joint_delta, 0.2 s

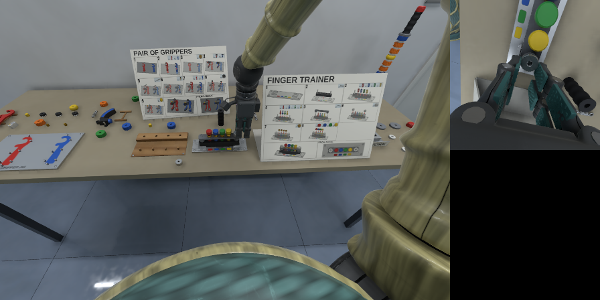R joints 158 9 3 123 -17 -37 119, 607 -242 76, 0 0 -100, 96 -26 0, 24. Torso joints 422. Base. Head -17 46. Camera 127 -24 512, 67 -20 -72, -29 -96 0

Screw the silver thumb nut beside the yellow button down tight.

R503486492503523507532489 B500500500
